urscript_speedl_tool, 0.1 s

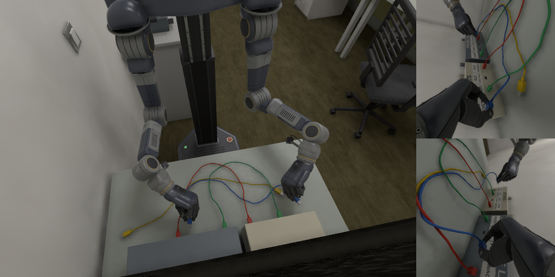R -108 728 131, 5 76 -65, 100 -5 1, 3, tips 15 34 124, 16 60 125, 7 45 64, -10 42 57, -22 42 52. L 273 723 198, 26 75 -61, 90 5 44, 2, tips 17 -34 124, 17 -59 125, 7 -45 63, -11 -43 56, -22 -42 51. Base. Camera 812, -5 84 53, 100 6 0

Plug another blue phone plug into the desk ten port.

speedl(in_tool([0.002, 0.021, 0.044, -0.13, -0.04, -0.16]), a=5) # right
rq_move(255) # right
set_thumb([0.000, 0.000, 0.000]) # right
set_index([0.000, 0.000, 0.000]) # right
set_middle([0.000, 0.000, 0.000]) # right
set_ring([0.000, 0.000, 0.000]) # right
set_little([0.000, 0.000, 0.000]) # right
speedl(in_tool([0.009, -0.019, 0.035, 0.39, 0.04, 0.45]), a=5) # left
rq_move(254) # left
set_thumb([0.000, 0.000, 0.000]) # left
set_index([0.000, 0.000, 0.000]) # left
set_middle([0.000, 0.000, 0.000]) # left
set_ring([0.000, 0.000, 0.000]) # left
set_little([0.000, 0.000, 0.000]) # left
set_base([0.000, 0.000, 0.00])
